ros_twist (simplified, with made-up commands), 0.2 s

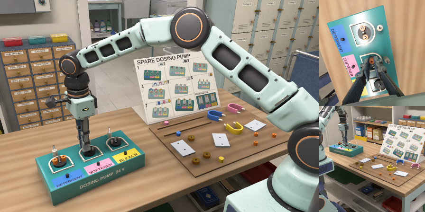R 539 383 106, 0 0 -100, 99 13 0, 14. Base. Camera -208 512 635, 78 -43 -46, -47 -88 3

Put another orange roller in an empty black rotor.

twist: {linear: {x: -0.001, y: 0.001, z: -0.032}, angular: {x: 0.00, y: 0.00, z: 0.00}}
gripper: {position: 0.000}
cmd_vel: {linear: {x: 0.000, y: 0.000}, angular: {z: 0.00}}
